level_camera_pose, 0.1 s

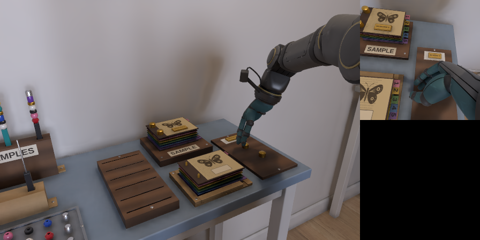R 154 333 623, -36 76 -54, -5 57 82, 14, tips 13 26 104, 18 53 105, 4 52 106. Base. Camera 399, -1 40 92, 100 2 0
R539583406464576446495557582014t500500500i500500500m500500500 B500500500

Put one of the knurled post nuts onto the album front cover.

R539583406465577446492555583014
